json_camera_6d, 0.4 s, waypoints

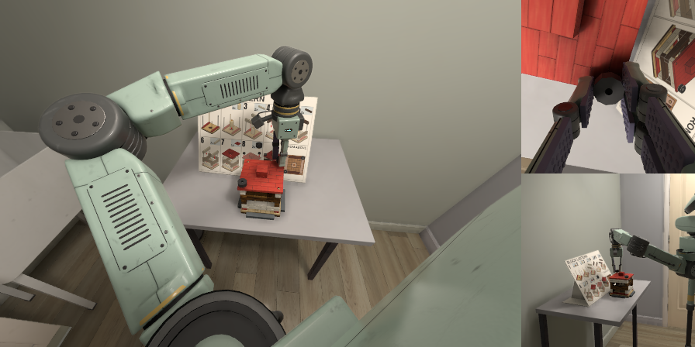R 62 -49 555, 0 71 70, -13 -70 70, 24. Base. Head -30 45. Camera 1331, 0 -71 -71
{"arm": {"position": [0.062, -0.049, 0.555], "rotation": [-0.991, 0.090, -0.095, -0.131, -0.698, 0.704], "gripper": 0.024}, "base": [0.000, 0.000, 0.000], "head": [-0.522, 0.787]}

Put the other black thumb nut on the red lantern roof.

{"arm": {"position": [0.061, -0.046, 0.558], "rotation": [-0.965, -0.192, 0.178, 0.262, -0.683, 0.682], "gripper": 0.016}, "base": [0.000, 0.000, 0.000], "head": [-0.520, 0.786]}
